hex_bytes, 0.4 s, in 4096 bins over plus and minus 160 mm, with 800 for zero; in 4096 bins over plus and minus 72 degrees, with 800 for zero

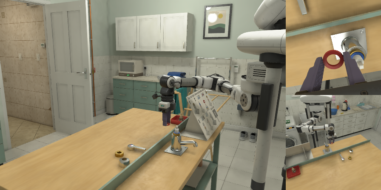R 128 412 1192, 0 100 0, 49 0 87, 36. Base. Camera 1407, 0 21 98, 100 0 0

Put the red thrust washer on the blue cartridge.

646A1D8C2800800800FF2800800800
